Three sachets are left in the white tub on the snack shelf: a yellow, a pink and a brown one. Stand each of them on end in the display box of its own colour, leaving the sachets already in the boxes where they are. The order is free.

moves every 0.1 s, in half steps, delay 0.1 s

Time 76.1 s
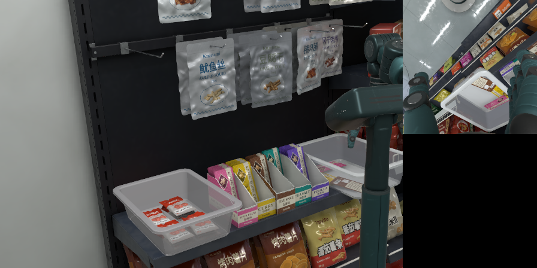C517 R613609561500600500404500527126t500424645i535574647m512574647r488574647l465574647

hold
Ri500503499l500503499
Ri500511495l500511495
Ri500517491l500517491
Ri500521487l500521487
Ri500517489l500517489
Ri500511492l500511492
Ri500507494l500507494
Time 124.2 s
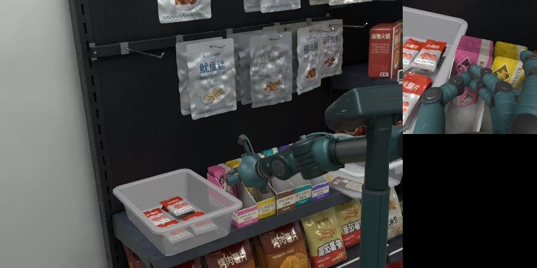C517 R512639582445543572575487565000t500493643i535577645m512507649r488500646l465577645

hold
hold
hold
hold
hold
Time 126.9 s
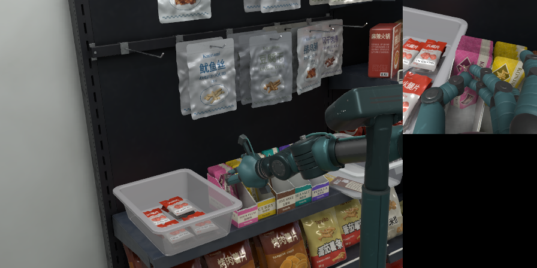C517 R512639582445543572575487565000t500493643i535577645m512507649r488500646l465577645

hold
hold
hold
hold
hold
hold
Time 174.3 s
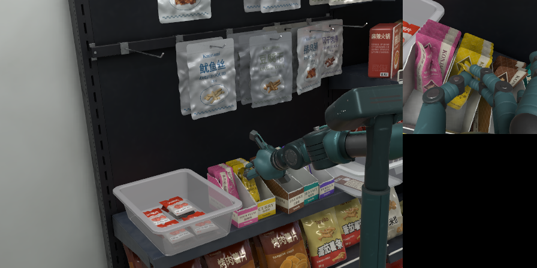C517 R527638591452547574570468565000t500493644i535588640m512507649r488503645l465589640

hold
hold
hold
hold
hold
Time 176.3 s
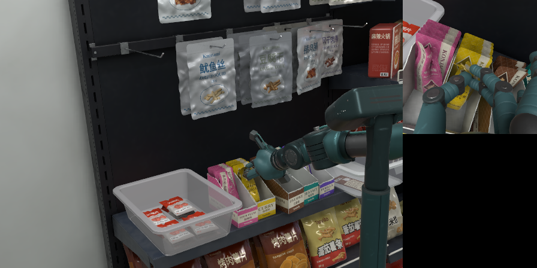C517 R527638591452547574570468565000t500493644i535588640m512507649r488503645l465589640

hold
hold
hold
hold
hold
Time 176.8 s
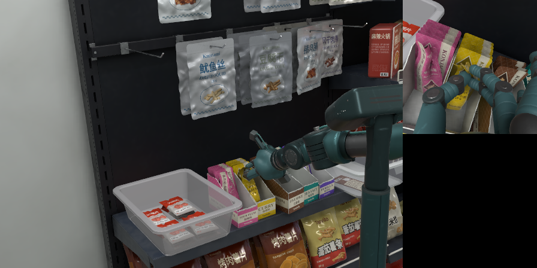C517 R527638591452547574570468565000t500492645i535588640m512507649r488503645l465589640

hold
hold
hold
hold
hold
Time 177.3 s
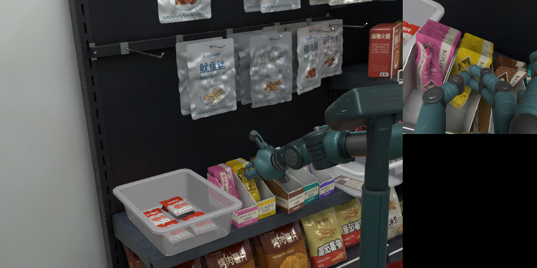C517 R527638591452547574570468565000t500492645i535588640m512507649r488503645l465589640

hold
hold
hold
hold
hold
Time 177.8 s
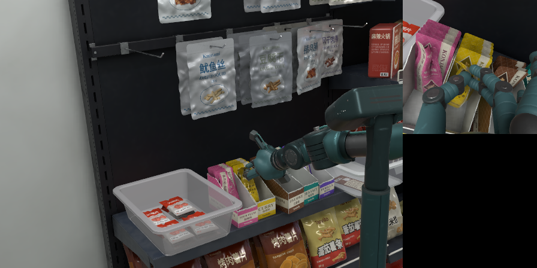C517 R527638591452547574570468565000t500492645i535588640m512507649r488503645l465589640

hold
hold
hold
hold
hold
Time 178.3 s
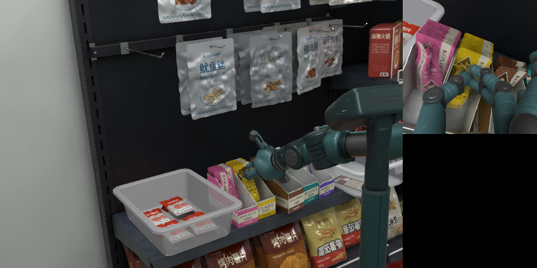C517 R527638591452547574570468565000t500493644i535588640m512507649r488503645l465589640

hold
hold
hold
hold
hold
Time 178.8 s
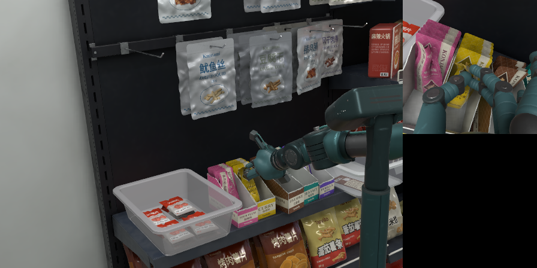C517 R527638591452547574570468565000t500493644i535588640m512507649r488503645l465589640

hold
hold
hold
hold
hold
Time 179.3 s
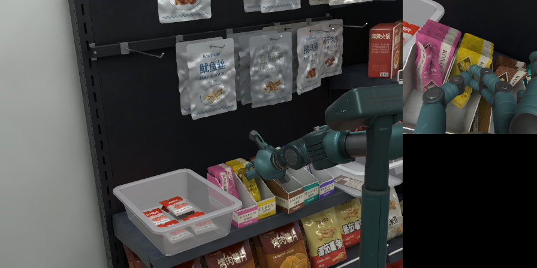C517 R527638591452547574570468565000t500493644i535588640m512507649r488503645l465589640

R500504498498500500500
R501510494494502499500
R504514493493502496500
R504514493493502496500
R504512493493500496500
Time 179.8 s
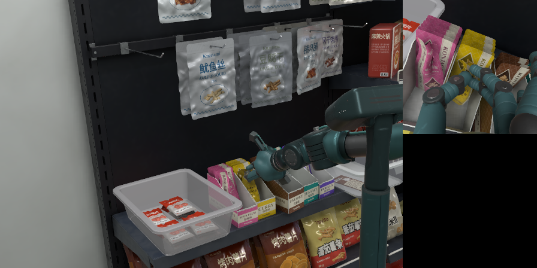C517 R527640590454550573570470565000t500493644i535588640m512507649r488503645l465589640

R501510494494500499500
R501506496496500499500
hold
hold
hold
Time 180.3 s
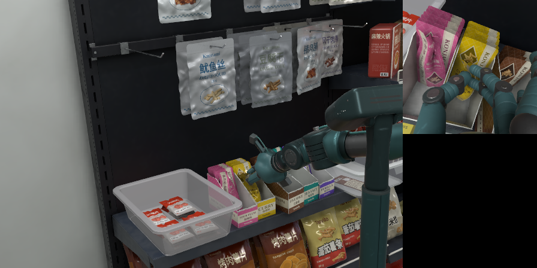C517 R528642589454553571569471566000t500492644i535588640m512507649r488503645l465589640

hold
hold
hold
hold
hold
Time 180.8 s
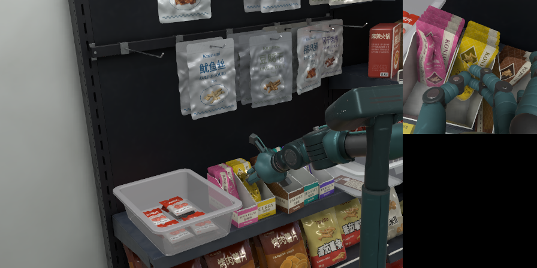C517 R528642589454553571569471566000t500492645i535588640m512507649r488503645l465589640

hold
Rt500503498i500502499m500493496r500501500l500502498
Rt500498499i500508495m500500498r500506501l500508494
Rt500492500i500513491m500506498r500510501l500512491
Rt500492500i500512491m500508499r500510501l500511492
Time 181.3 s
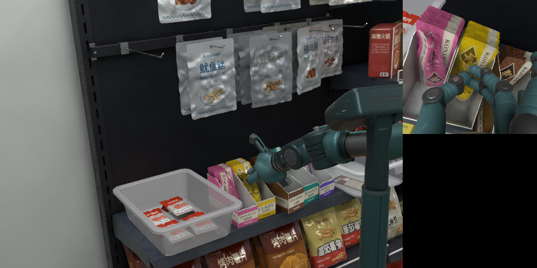C517 R528642589454553571569471566000t500491644i535593637m512507647r488506646l465593637

Rt500492500m500509499l500508494
Rt500495500m500505500
Rm500502500
Rr500501500
R500496500t500498500m500501500r500502500
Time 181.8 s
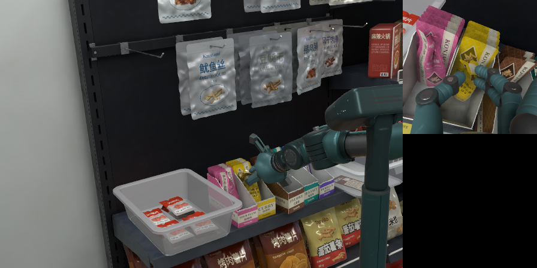C517 R528642589454553571569471566013t500483644i535602630m512515647r488514646l465603629

R500488500t500499500m500501500r500501500
R500482500t500496500m500503500r500505500
R500480500t500499500m500501500r500501500
R500482498t500496500m500503500r500505500
R500482498t500499500m500501500r500501500
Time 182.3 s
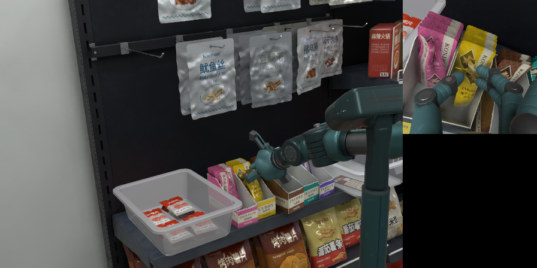C517 R528638589454553571569471566018t500481644i535602630m512517647r488517646l465603629

R500486500t500496500m500504500r500504500
R500488500t500499500m500501500r500501500
Rt500496500m500503500r500504500
R500496500t500493500m500506500r500506500
Rt500490500m500509500r500509500
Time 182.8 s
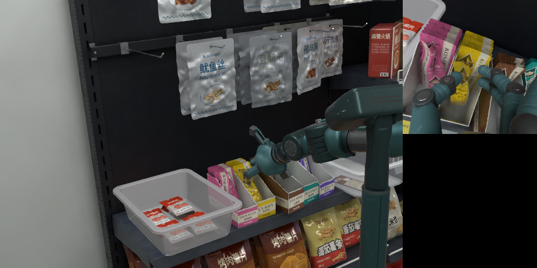C517 R528636589454553571569471566025t500478645i535602630m512521647r488521646l465603629

Rt500488500m500511500r500511500
Rt500487500m500512500r500512500
Rt500487500m500512500r500512500
Rt500487500m500511500r500511500
hold
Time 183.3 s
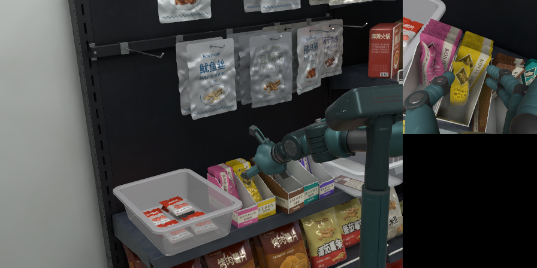C517 R528635589454553571569471566055t500463645i535602630m512537647r488537647l465603629

hold
hold
hold
hold
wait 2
R507492489497502503500
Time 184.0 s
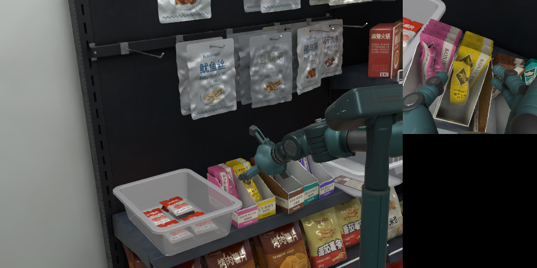C517 R528635589454553571569471566068t500456645i535602630m512542647r488542646l465603629

R514480479492502506500
R528458470483506512500
R542444471476512515500
R565444489475518518500
R581454514475522517500
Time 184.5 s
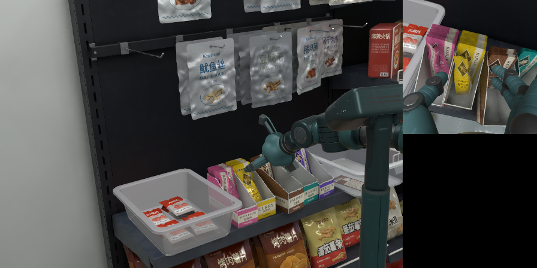C517 R536626583454558567576488563068t500456645i535602630m512542647r488542646l465603629

R596464536481524512500
R600474547485522502500t500498500m500502500r500502500
R600482554491520496500t500494500m500506500r500505500
R599490558492520492500r500505500
R599496560490520489500
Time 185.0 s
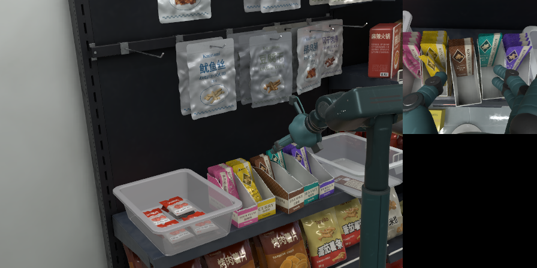C517 R560620594464565567587497549075t500453645i535602630m512546647r488546647l465603629

R598500561489518487500
R596504563489516485500
R596508563488514483500
R596510563484510482500
R596510563480506481500
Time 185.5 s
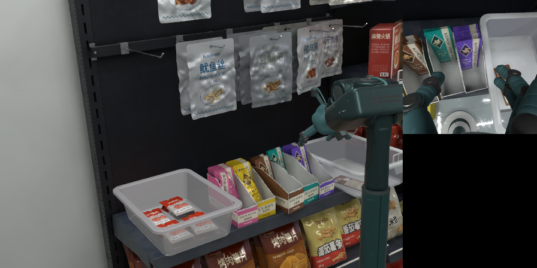C517 R584621609481576563592490539079t500450645i535602630m512548647r488547646l465603629

R588510561477498478500
R580512561473492475500
R568516556471486476500
R559522552470484478500
R549536545471482483500
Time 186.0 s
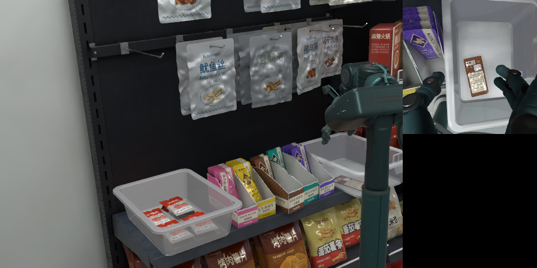C517 R604625623493590543586483549079t500450645i535602630m512548647r488547646l465603629

R537550540469482484500
R525566533468486488500
R512576526467490492500
R507584520468494494500
R506584518472498497500
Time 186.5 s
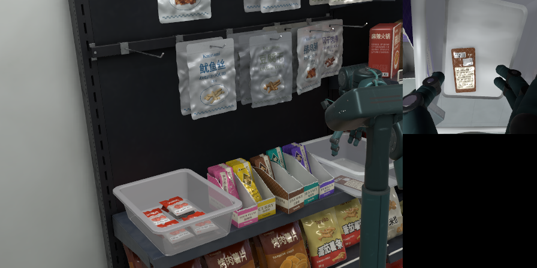C517 R610641630498599517578491561079t500450645i535602630m512548647r488547646l465603629

R503570513478500497500
R504552509484502498500
R501528504
hold
hold
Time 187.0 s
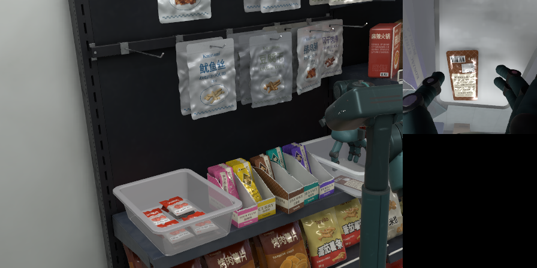C517 R610652632500600505579497562079t500450645i535602630m512548647r488547646l465603629

hold
R498514500498500500500
R496528499494500500500
R494544499492498500500
R494550499492498500500
R494544499
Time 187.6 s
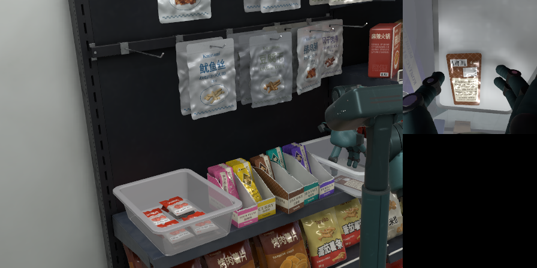C517 R609660631500600501578500562079t500450645i535602630m512548647r488547646l465603629

R496532499
R498516500
R500510500
R500504500
hold
